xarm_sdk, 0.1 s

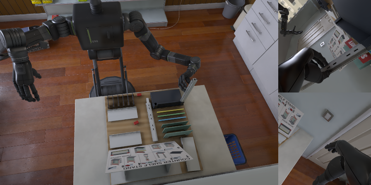R 471 -281 1278, 0 0 -100, 100 0 0, 96, tips 15 -12 123, 21 106 124, 4 106 125, -13 107 122, -28 104 102. L 427 506 1011, 100 -3 2, 3 100 -2, 16, tips 15 -36 124, 21 -65 125, 4 -68 126, -13 -61 121, -27 -63 109. Base. Camera 930 76 1981, -47 11 -88, 15 99 4
right.set_servo_cartesian([471.2, -280.7, 1278.1, 179.8, 0.0, 90.0])
right.set_gripper_position(850)
right.move_thumb(15.0, -12.0, 123.1)
right.move_index(21.1, 105.6, 124.2)
right.move_middle(4.0, 106.3, 125.3)
right.move_ring(-12.5, 106.7, 121.6)
right.move_little(-28.1, 104.4, 102.2)
left.set_servo_cartesian([427.1, 506.3, 1010.5, -37.7, 88.5, -39.3])
left.set_gripper_position(142)
left.move_thumb(14.9, -35.9, 124.4)
left.move_index(20.6, -65.3, 125.3)
left.move_middle(4.0, -68.5, 125.7)
left.move_ring(-12.7, -60.8, 121.3)
left.move_little(-27.1, -63.3, 109.2)
base.move(0.0, 0.0, 0.0)

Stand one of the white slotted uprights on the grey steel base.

right.set_servo_cartesian([470.8, -281.1, 1278.2, 179.9, -0.1, 90.0])
left.set_servo_cartesian([427.7, 506.1, 1008.6, -41.1, 88.6, -42.7])
left.set_gripper_position(12)
left.move_thumb(16.8, -51.9, 118.3)
left.move_index(20.6, -57.3, 123.3)
left.move_middle(3.9, -63.5, 123.7)
left.move_ring(-11.7, -60.8, 121.3)
left.move_little(-28.1, -64.4, 109.2)
base.move(0.1, -0.1, 0.0)
